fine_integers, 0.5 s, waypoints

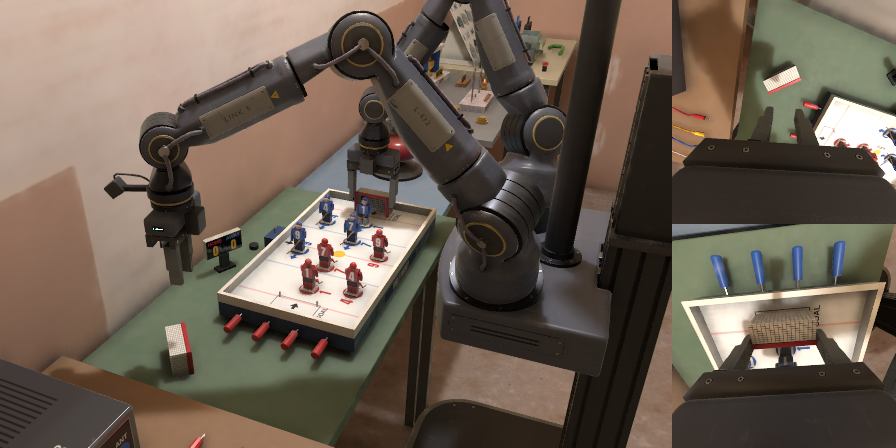R 394 -149 87, 0 0 -100, -100 3 0, 86. L 523 408 183, 0 0 -100, 20 -98 0, 30. Base. Camera -45 1136 746, 34 -81 -47, -92 -38 0
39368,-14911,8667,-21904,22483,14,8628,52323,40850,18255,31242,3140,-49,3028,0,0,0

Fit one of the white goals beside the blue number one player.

39376,-14889,7393,-21902,22478,8,7660,52340,40856,18243,31236,3140,-52,3028,0,5,4
